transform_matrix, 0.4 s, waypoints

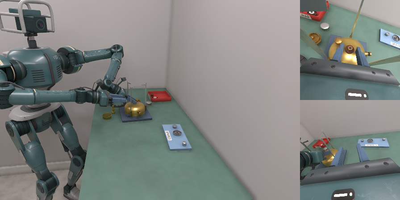R 561 98 203, 58 79 -21, 81 -59 0, 40. L 498 310 101, 59 57 -58, 69 -72 0, 38. Base. Camera 1127 -662 590, -43 82 -38, 88 48 4
right matrix: 0.122 0.806 0.579 0.561 0.166 -0.591 0.789 0.098 0.979 0.000 -0.205 0.203; gripper: 0.040
left matrix: 0.414 0.695 0.588 0.498 0.401 -0.719 0.568 0.310 0.817 0.001 -0.576 0.101; gripper: 0.038
base: 0.000 0.000 0.000

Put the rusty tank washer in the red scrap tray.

right matrix: 0.124 0.807 0.577 0.561 0.168 -0.590 0.790 0.097 0.978 -0.001 -0.209 0.202
left matrix: 0.413 0.695 0.588 0.500 0.403 -0.719 0.566 0.312 0.816 0.003 -0.577 0.101; gripper: 0.001
